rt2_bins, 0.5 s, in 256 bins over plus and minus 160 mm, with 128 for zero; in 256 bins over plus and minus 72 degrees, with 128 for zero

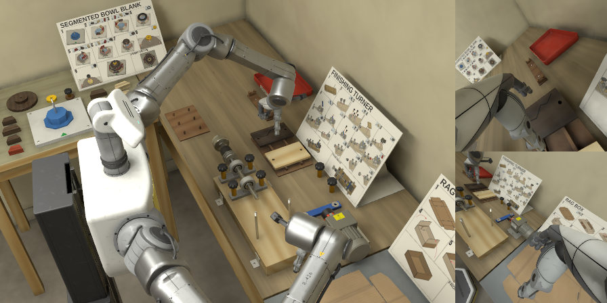R 478 -263 247, -22 12 -97, 89 44 -15, 89, tips 10 -2 134, 25 103 136, 6 104 135, -12 104 131. L 611 482 76, -6 -5 -100, 14 -99 4, 102, tips 9 8 133, 26 -109 136, 7 -111 135, -11 -44 72. Base. Camera 127 -1173 1492, 14 73 -66, 96 -26 -9

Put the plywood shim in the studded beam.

0 128 128 128 128 128 128 36 128 128 128 128 128 128 128 128 128 128 128 128 140 55 128 133 124 128 1 128 129 128 128 126 127 128 126 128 128 128 128 128 128 128
